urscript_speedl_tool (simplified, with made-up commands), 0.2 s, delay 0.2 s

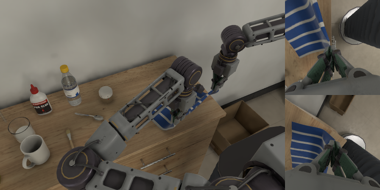R 312 715 690, -1 100 0, 66 1 -75, 2. L 128 713 522, 1 100 0, 66 -1 -75, 2. Camera 1707, -1 75 66, 100 1 0

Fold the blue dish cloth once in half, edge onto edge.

right: speedl(in_tool([0.000, -0.177, 0.025, 0.00, 0.00, 0.00]), a=5)
right: rq_move(246)
left: speedl(in_tool([0.002, -0.179, 0.023, 0.00, 0.00, 0.00]), a=5)
left: rq_move(252)
